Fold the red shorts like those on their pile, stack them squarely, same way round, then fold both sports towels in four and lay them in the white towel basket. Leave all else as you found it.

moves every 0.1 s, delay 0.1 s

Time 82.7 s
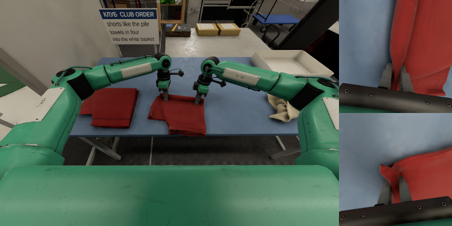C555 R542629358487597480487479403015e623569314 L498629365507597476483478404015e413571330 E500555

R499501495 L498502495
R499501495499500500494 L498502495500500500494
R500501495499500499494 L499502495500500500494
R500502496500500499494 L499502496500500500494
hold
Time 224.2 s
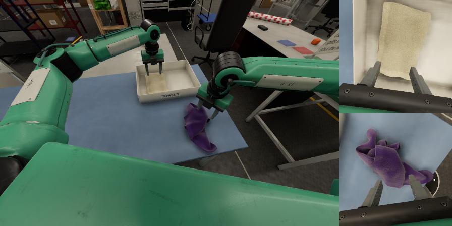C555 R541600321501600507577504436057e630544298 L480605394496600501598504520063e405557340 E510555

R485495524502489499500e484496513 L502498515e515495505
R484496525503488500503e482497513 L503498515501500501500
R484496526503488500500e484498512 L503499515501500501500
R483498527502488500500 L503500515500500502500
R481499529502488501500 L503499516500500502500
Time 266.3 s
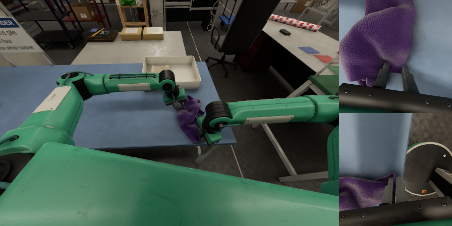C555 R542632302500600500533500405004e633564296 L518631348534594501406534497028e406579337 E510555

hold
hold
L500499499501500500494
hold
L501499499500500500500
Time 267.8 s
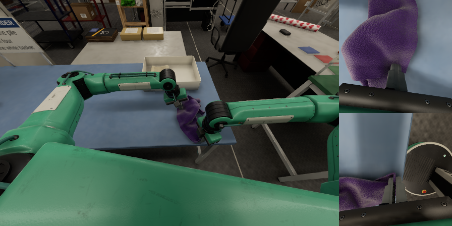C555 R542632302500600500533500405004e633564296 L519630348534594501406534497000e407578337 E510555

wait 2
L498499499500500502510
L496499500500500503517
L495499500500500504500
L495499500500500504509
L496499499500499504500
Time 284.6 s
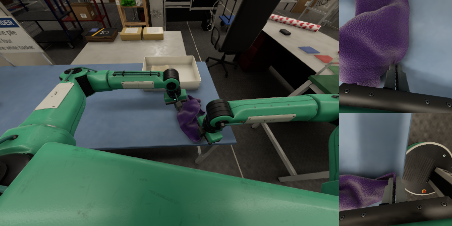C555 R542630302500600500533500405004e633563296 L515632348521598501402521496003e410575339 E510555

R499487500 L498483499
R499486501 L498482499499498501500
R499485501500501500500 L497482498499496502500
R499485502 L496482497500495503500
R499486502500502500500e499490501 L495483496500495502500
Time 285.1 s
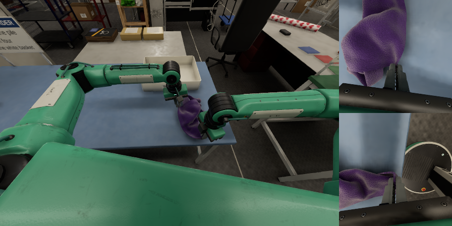C555 R541622302500600500532500405004e633559296 L514623347518598501402518493003e411571340 E510555

R499486503e499489501 L495485496500496502500
R498488503 L494488497500496502500
R499490503500501500500 L495491497500496502500
R499492502 L496493497
R499493502 L497494497499498501500
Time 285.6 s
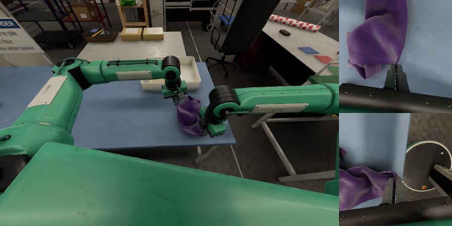C555 R541618304500600500530500404004e633555297 L512618346515599502402515485003e410568341 E510555

R499495501 L497495497500498501500
R499497501 L498497498500499501500
R499498500
hold
hold
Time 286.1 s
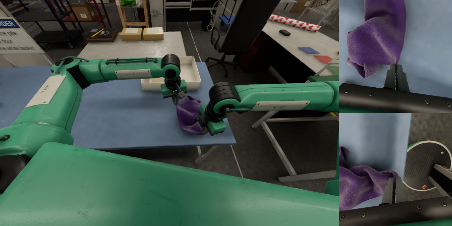C555 R541616305500600500530500404004e632554297 L511616345513599502402513483003e410566341 E510555

R500497500500501500500 L497497499500498500500
R499495501 L495495498500495500500
R499493502501501500500 L494494498500494500500
R498493503500501500500 L494494498499494500500
R498492503500502500500 L493493498499493500500
R498491503 L492492497499493501500
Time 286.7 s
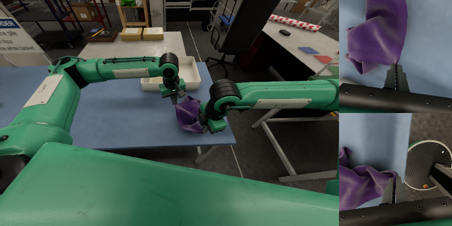C555 R541614306500600500528501404004e632553297 L509615345513599503404513477003e408566340 E510555

R498490504500501500500 L491491496499492501500
R498490504500502501500 L490490496499491501500
R498489504 L489489496499490501500
R498487505500502501500 L488488495499490501500
R497486506500502500500 L487487494499489501500
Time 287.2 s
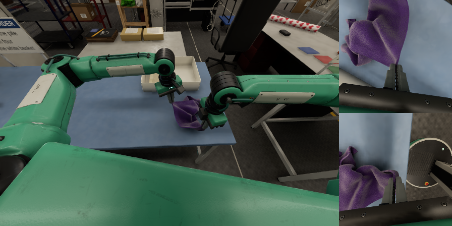C555 R540609309499600500525500403004e631551298 L504610344511599503409511461003e404563339 E510555

R497485507500503500500 L486486494499488500500
R497484507500503500500 L485484494499487501500
R496483507500503501500 L483483493499486501500
R496482507500503501500 L483482492498485501500
R496482508500503501500e496487501 L481482492498485501500
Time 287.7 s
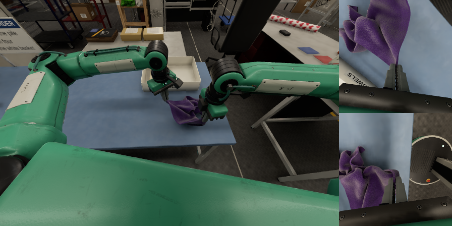C555 R538601313498600500521500402004e630547299 L496602341509600503420509441003e398560337 E510555

R496481509500503501500e496487501 L481481491498484501500e485487494
R495480509500503501500e496491502 L480480490498483501500
R495480508500503501500 L480478491498483500500
R495481508500503500500 L480479490498482500500
R495482508500503500500 L481479490498482500500
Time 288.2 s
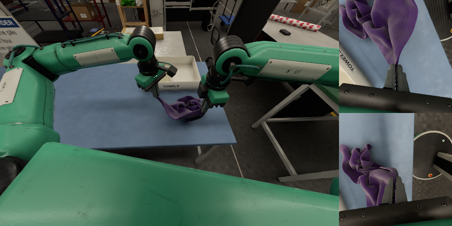C555 R536590318496600500515500401004e628540300 L486592337507600502440506420003e390553333 E510555

R494482507500503501500 L482480489498483500500
R495482506500503501500 L482480489498484500500
R495483506500503501500 L482481489498485500500
R495484506501503501500 L483481490498486500500
R495485506 L485482490498486500500
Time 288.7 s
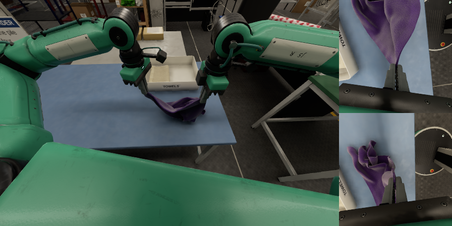C555 R533581322495600500510500400004e625536301 L476581332507600502468504405003e381548327 E510555

R495486505500502500500 L486483491499487500500
R495487504500502500500 L487485491499489500500
R496488503500502500500 L488487492499490500500
R497489503500502501500 L490487492499491500500
R497490503500502501500 L491488493499492500500
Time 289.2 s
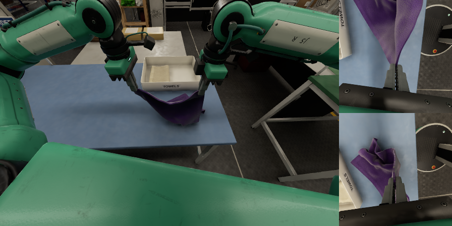C555 R531574325494600500506500400004e622532303 L469573328507600501489502401003e375544321 E510555

R498491502 L492489493499493500500
R498492502500501500500 L492490494499494500500
R498493502 L492491494499494500500
R498496501500501500500 L495494496
R500498499
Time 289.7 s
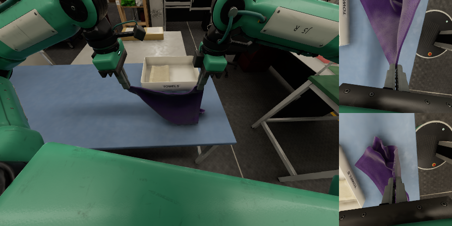C555 R529570327493600500504500400004e620530303 L464568325507600500502500400003e372542318 E510555

hold
hold
hold
hold
L501499498
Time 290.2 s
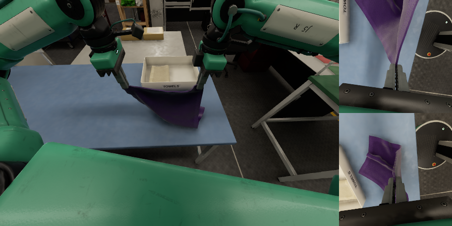C555 R529570327493600500503500400004e620530303 L464568325507600500503500400003e371542317 E510555

R501500498 L502499498
hold
hold
R501499499 L501499499500499500500
hold
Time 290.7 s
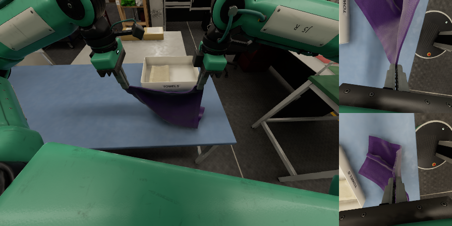C555 R529570327493600500503500400004e620530303 L464568325507600500503500400003e372542317 E510555

hold
hold
R501498499e500497499 L500498499e499495499
R501494499e500493499 L500494499e500492499
R500489498e500489500 L500489498e500490500
R500484498e500486500 L501484498e501486501
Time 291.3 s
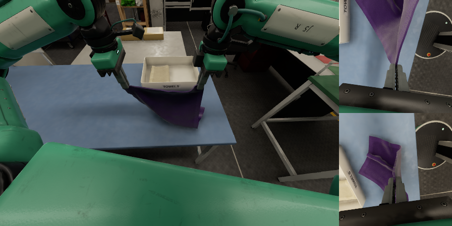C555 R529570327494600500503500400004e620529303 L464568325507600500504500400003e371540317 E510555

R500480499e500483500 L501480499e501482501
R501476499e500480500 L501476499e502480502
R501474499e500479500 L500474499e502479502
R501475499e500479500 L500475498e501478501
R500478499e500480500 L500477498e501479501
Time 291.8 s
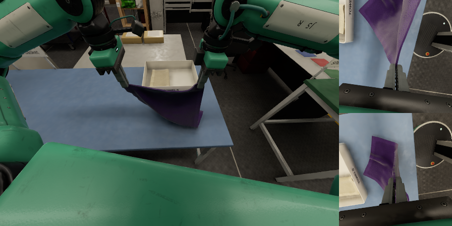C555 R529569327493600500503500400004e620527303 L464566325507600500504500400003e372539317 E510555

R500480499e500481501 L501480499e501481501
R501480499e500481501 L501480499e501481501
R501478499e500480500 L501478499e501479501
R501479498e500481500 L501478499e501480501
R501479498e500482500 L501479498e501481501
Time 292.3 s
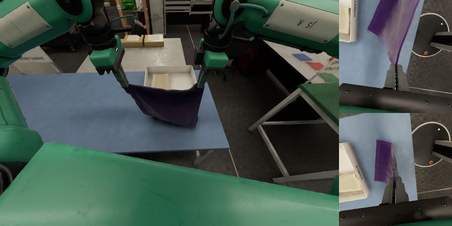C555 R529568327493600500503500400004e620528303 L464566325507600500504500400003e372540317 E510555

R501482498e500484501 L500482498e501483501
R500480499e500482501 L500480499e501481501
R500479499e500480501 L500479499e501480501
R500476499e500477500 L501476499e501477501
R501478498e500479500 L501477498e501478501
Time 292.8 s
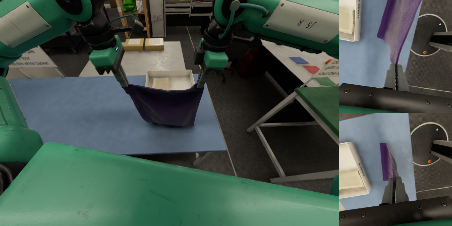C555 R529568327493600500503500400004e620528303 L464566325507600500504500400003e372540317 E510555

R501478498e500480500 L501477498e501479501
R501480499e500482500 L501480498e501481501
R501480499e500482500 L501481499e501482501
R501481499e500483501 L500481499e501483501
R501479498e500481501 L500479499e501481501
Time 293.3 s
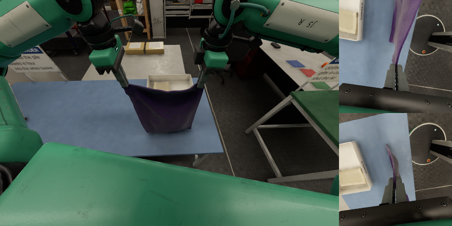C555 R529568327493600500503500400004e620528303 L464566325507600500504500400003e372540317 E510555

R500477498e500479501 L501477498e501478501
R500476498e500478500 L501476498e501477501
R501478499e500480500 L501478498e501479501
R501481499e500482500 L500480499e501481501
R501484499e501484501 L501483499e500483501
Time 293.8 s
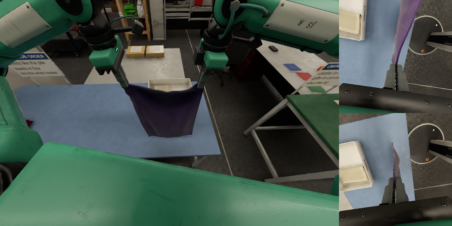C555 R529568327493600500503500400004e620527303 L464566325507600500504500400003e372539317 E510555

R501488498e501487501 L501488499e500486501
R501493498e501492500 L501493498
Re500499500 L500497498
hold
R500498499
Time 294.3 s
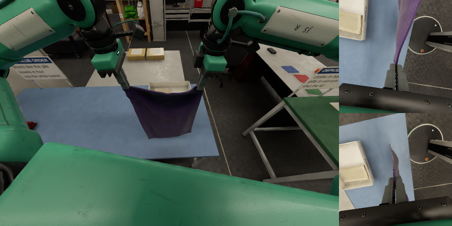C555 R529570327494600500503500400004e621529303 L464568325507600500504500400003e371541317 E510555

hold
L501499498
hold
hold
hold
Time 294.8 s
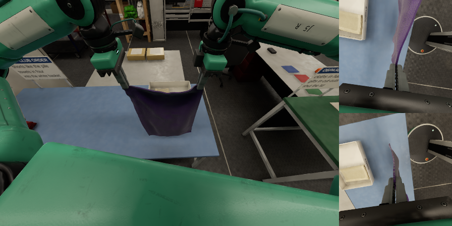C555 R529570327494600500503500400004e620529303 L464567325507600500504500400003e371541317 E510555

hold
hold
hold
hold
hold
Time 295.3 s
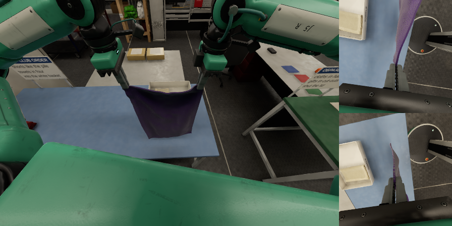C555 R529570327494600500503500400004e620529303 L464567325507600500504500400003e371541317 E510555

hold
hold
hold
R502499493 L500499493
R502499487 L500499487
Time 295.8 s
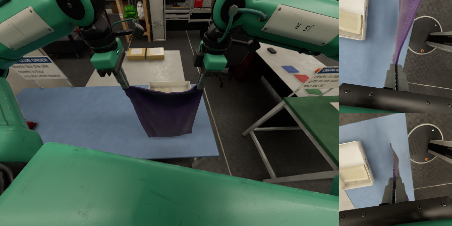C555 R529570327494600500503500400004e620529303 L464567325507600500504500400003e371541317 E510555

R503499484 L500499484
R503500484 L501499483
R503501484 L501500484
R502501485 L500501485
R502501485 L500501485
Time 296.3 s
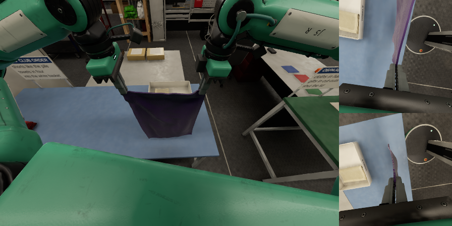C555 R530570320493600500503500400004e623529301 L464568318507600500504500400003e371540316 E510555

R502502485 L500502485500501501500
R502502486 L500502485
R502503487 L501503486
R502504488 L501504488
R502506489 L501505490
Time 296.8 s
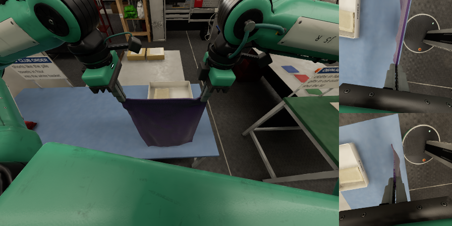C555 R530572314493600500503500400004e624529300 L463569311507600500503500400003e370540316 E510555

R501510492 L500509492
R501514494 L500513494
R501518496 L500518495
R501521497e503510501 L501521496e497508499
R500521500e502510502 L501521500
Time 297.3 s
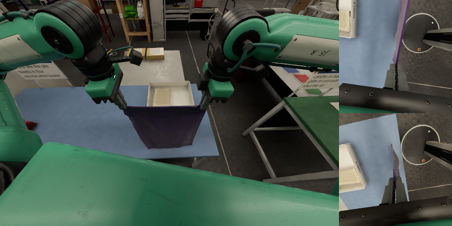C555 R531578310493600500503500400004e626532300 L463575308507600500503500400003e370542316 E510555

R500519504500500501500e501512502 L500519504
R500519509e500514503 L499519509
R500518513 L500518513
R500519517 L500518517
R500518521 L500518521
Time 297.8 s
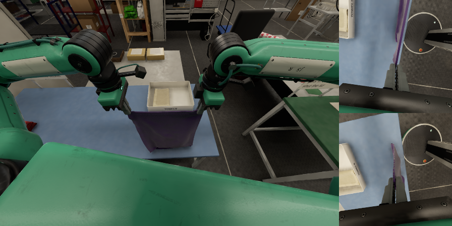C555 R531589314493600500503500400004e626539301 L463587311507600500503500400003e368548315 E510555

R500518524 L499518523
R499518524 L499517525
R499518525 L499517525
R499517523 L499517523
R500510514 L500510514
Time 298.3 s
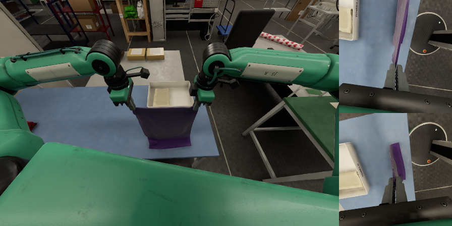C555 R530599327493600499503500400004e623545304 L463597324507600500503499400003e367554314 E510555

R501503504
hold
L501498498
hold
hold
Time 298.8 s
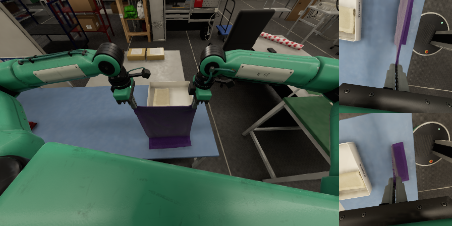C555 R530602330493600500503500400004e623547305 L463600328507600500503500400003e367556314 E510555

R500499500
R500499500 L501499499
hold
hold
hold
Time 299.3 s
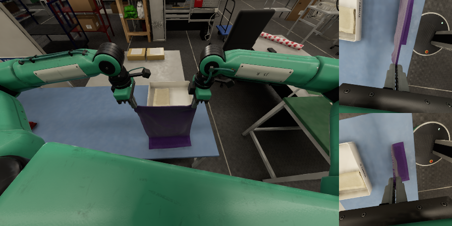C555 R530602331493600500503500400004e623547305 L463600328507600500503500400003e367556314 E510555

hold
R501508507 L500507508
R500516516 L500516517
R500520520 L499520520
R500519520 L499519520
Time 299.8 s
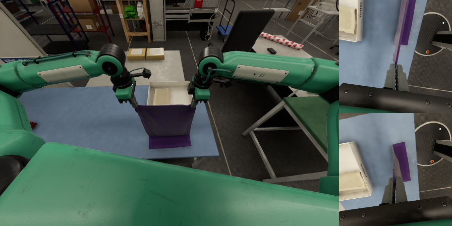C555 R530605334493600500503500400004e621549306 L463603332507600500503500400003e368557315 E510555

R500518518e493508505 L500518518
R500517517e493507505 L500517516
R500516516 L500516516
R500517516 L500516516e504504504
R500516516 L500515516
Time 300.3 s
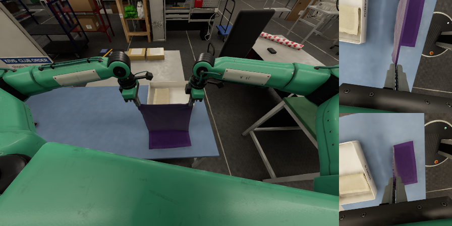C555 R530615344493600499504500400004e618554308 L462613342507600500503499400003e369561315 E510555

R500515515 L500515515
R500513514 L500514514
R500513513 L500513513501500500500
R500512512 L500512512
R500512511 L500511511
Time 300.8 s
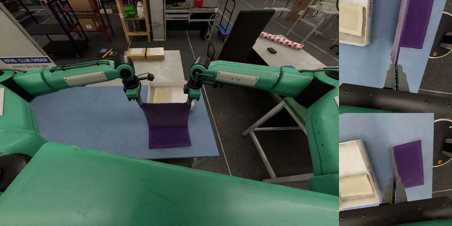C555 R529623353493600499504500400004e615558310 L462621350507600500503500400003e371564317 E510555

R500511510 L500510510
R500510509 L500509510
R500509509 L501509509
R500509508 L501509508
R501508508 L500508507
